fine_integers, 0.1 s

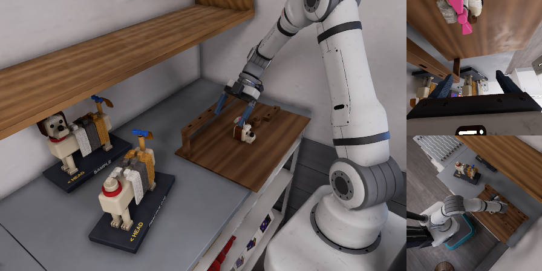R 521 -82 153, 0 67 -74, -100 -2 -2, 96. Base. Camera -21 564 699, 58 -56 -60, -71 -71 -2
52077,-8179,15278,-18130,17623,6777,9600,0,0,0

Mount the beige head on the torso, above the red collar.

52743,-13793,14277,-18747,17458,6753,9600,-1,0,0
